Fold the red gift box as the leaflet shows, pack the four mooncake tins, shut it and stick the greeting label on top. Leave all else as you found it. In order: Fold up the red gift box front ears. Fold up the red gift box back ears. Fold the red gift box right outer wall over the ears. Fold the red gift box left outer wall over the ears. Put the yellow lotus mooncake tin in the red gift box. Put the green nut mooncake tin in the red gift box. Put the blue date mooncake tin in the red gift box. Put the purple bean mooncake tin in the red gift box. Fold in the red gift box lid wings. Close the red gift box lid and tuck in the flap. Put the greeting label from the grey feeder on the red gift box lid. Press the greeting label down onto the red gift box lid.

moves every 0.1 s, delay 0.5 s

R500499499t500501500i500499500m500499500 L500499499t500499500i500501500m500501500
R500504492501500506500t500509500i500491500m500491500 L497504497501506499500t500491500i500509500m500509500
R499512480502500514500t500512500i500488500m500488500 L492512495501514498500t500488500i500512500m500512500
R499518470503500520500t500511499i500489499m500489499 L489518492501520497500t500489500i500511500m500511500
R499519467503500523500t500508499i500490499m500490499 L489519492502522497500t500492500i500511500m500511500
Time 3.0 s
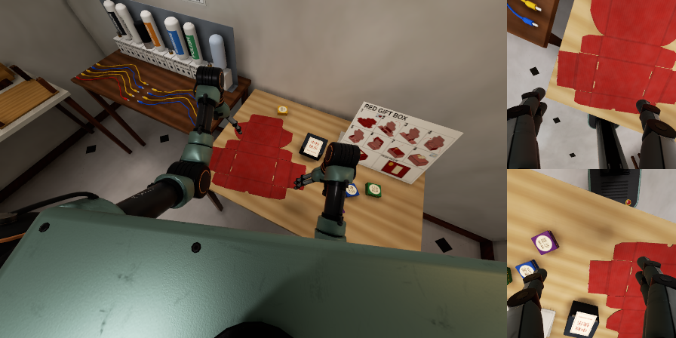C561 R563658314500600500401500512126t500425646i512574647m488574647e549626240 L468642374500600500599500488126t500575645i512426647m488426647e456607299

R498520466503500524500t500506500i500489500m500489500 L488520492502523496500t500494500i500511500m500511500
R497519467503500524500t500506500i500488500m500488500 L487521493502524496500t500494500i500511500m500511500
R497512478502501516500t500506500i500488500m500488500 L484525492503527496500t500494500i500511500m500511500
R499503492501501506500t500507500i500488500m500488500 L483527491503529496500t500493500i500511500m500511500
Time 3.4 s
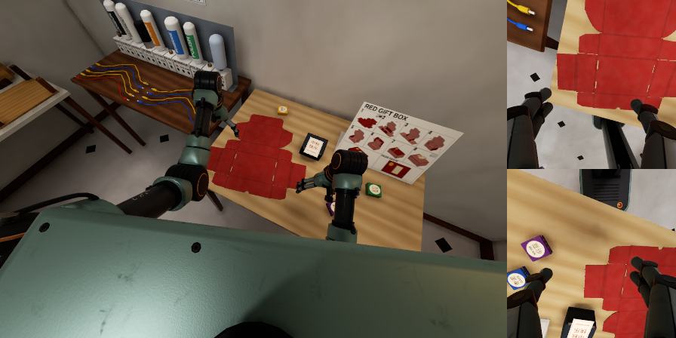C562 R562662309487599502402487512111t500435646i512563647m488563647e557627235 L466646373502600500597498475111t500565646i512436647m488436647e455608297

R498500499500500502500t500508500i500488500m500488500 L481529491503531495500t500492500i500511500m500511500
Rt500509500i500488500m500488500 L481529491504532495500t500492500i500512500m500512500
Rt500509500i500488500m500488500 L484526489505533496500t500491500i500512500m500512500
Rt500509500i500488500m500488500 L487522485506532496500t500491500i500512500m500512500
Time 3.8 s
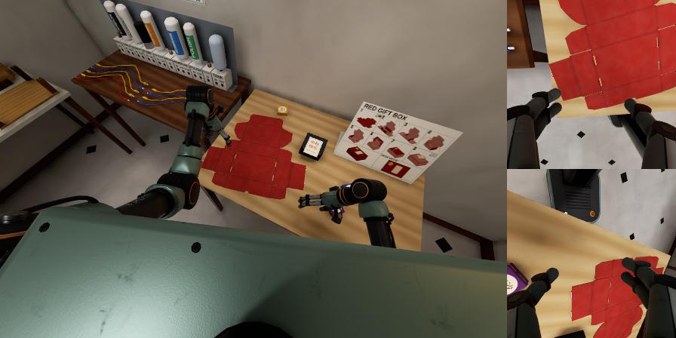C561 R560670296455589506412454511086t500445646i512548647m488548647e587620213 L459656370509600502578494438087t500556646i512451647m488451647e445614292

R501499498t500509500i500490500m500490500 L492514479507531496500t500491500i500512500m500512500
Rt500512500i500495500m500495500 L498506473507531496500t500489500i500506500m500506500
Rt500512500i500496500m500496500 L502501469507532496500t500488500i500505500m500505500
Rt500512500i500498500m500498500 L503499467507531496500t500487500
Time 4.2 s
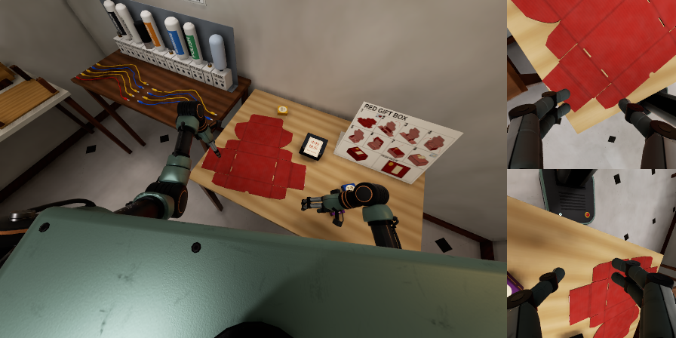C561 R560670295453588506413453511065t500453646i512535647m488535647e589620212 L453668367515599501546494412067t500547646i512463647m488463647e439616287

Rt500506499i500493499m500493499 L504498466508531496500t500493498i500507498m500507498
Rt500502500i500499500m500499500 L504497466509532496500t500497500i500501500m500501500
Rt500507498i500496499m500496499 L504497467509531496500t500498500
Rt500502500i500502500m500502500 L504497467508531495500
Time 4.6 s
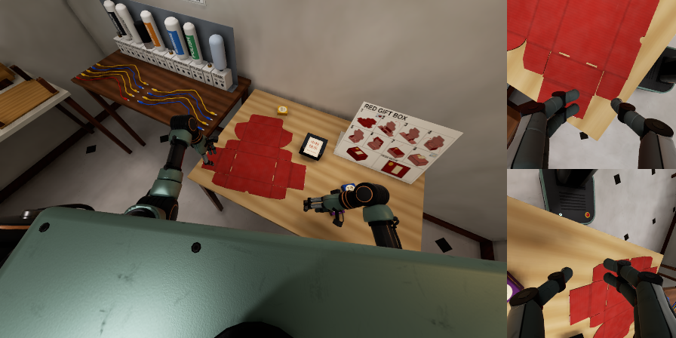C561 R560670295453588506413453511042t500466646i512525647m488525647e589619212 L451673358522597502501502400043t500535646i512475647m488475647e432620279

L504498466508531495500i500499500m500499500
L504498466509531495500
L504498466510531495500
L504497467511530495500
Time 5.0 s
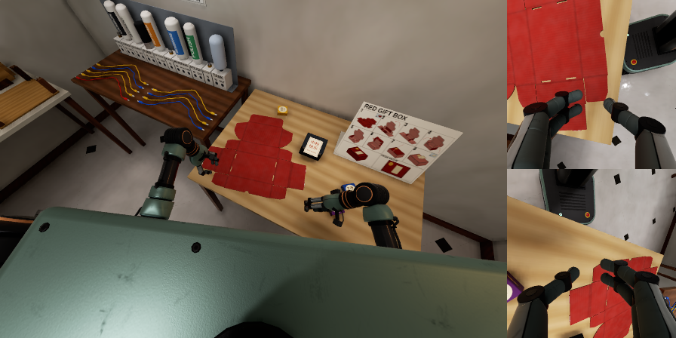C561 R560670296453588506413453511030t500474645i512521646m488521646e589620213 L453672344529596503456516412030t500526645i512479646m488479646e426624265

L504497467511530494500
L504498467510531494500
L504498468510530494500
L504498468510529494500
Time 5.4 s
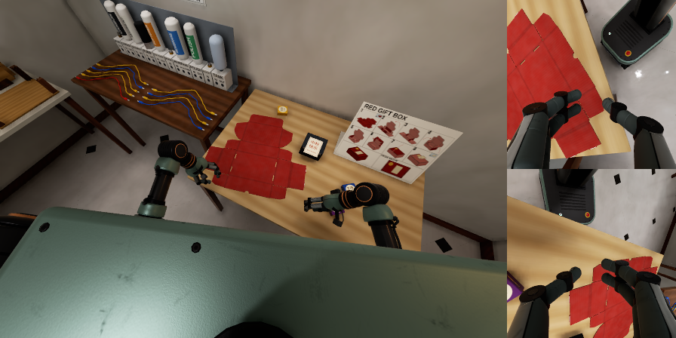C561 R560670296453588506413453511029t500476645i512522646m488522646e589620213 L455671328537593500421532448030t500524646i512477647m488477647e419624249

L503498479507519496500
L501499492503507498500
hold
hold
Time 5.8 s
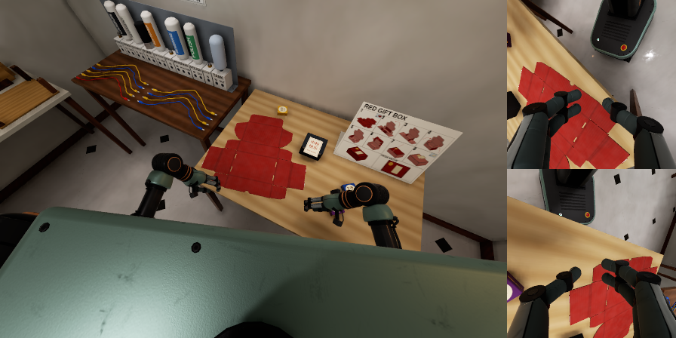C561 R560670296453588506413453511029t500476645i512522646m488522646e589620213 L457671314544590496410544493030t500524646i512477647m488477647e413622239

hold
B505505497
B514515492
B525526485
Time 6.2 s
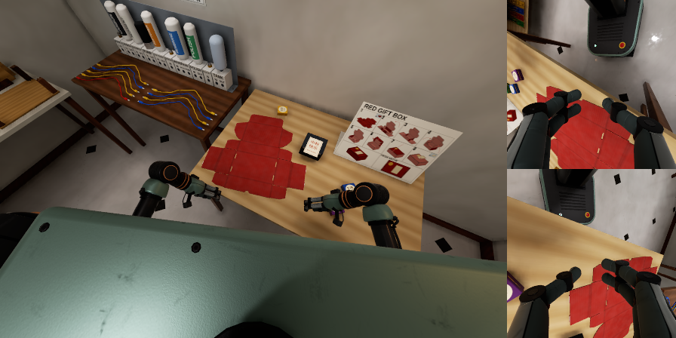C561 R560670296453588506413453511029t500476645i512522646m488522646e589620213 L458670309547588495412547511030t500524646i512477647m488477647e410620235

B534534480
B540539477
B543541476
B540539477
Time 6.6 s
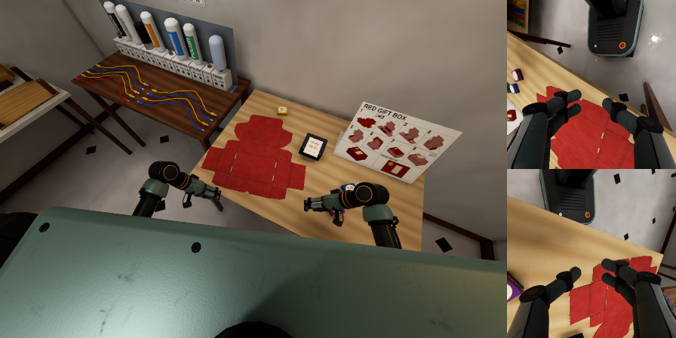C561 R560670296453588506413453511029t500476645i512522646m488522646e588620214 L457670309546588495412547511030t500524646i512477647m488477647e410620235

B535534480
B526525484
B516515490
hold
